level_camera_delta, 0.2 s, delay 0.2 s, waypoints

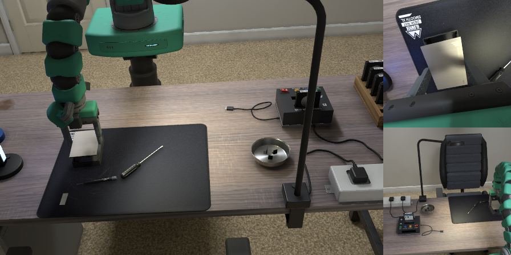R -353 741 903, 0 100 1, 100 0 7, 75. Camera 804, -4 62 78, 100 6 0

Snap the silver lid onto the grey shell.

R498514508500500500490
